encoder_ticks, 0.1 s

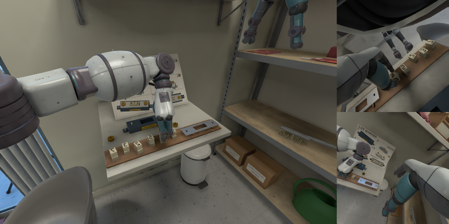R joints 149 75 -65 113 -89 101 -142, 593 -407 371, 0 0 -100, 100 0 0, 119, tips 21 -14 152, 30 130 154, 6 130 155. L joints 131 5 -92 69 128 -107 -114, 688 -135 46, 0 0 -100, 100 -5 0, 14, tips 21 -35 153, 23 -83 155, 9 -54 93. Torso joints 274. Camera 266 -27 397, 82 -26 -51, -30 -96 0
3739,2900,1310,3339,1032,3201,430,119,21,-14,152,30,130,154,6,130,155,3535,2107,1001,2838,3504,831,754,14,21,-35,153,23,-83,155,9,-54,93,274

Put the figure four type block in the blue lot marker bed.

3739,2900,1310,3339,1032,3202,430,119,21,-14,152,30,130,154,6,130,155,3535,2107,1001,2838,3504,831,754,8,21,-39,153,24,-79,155,8,-54,93,274
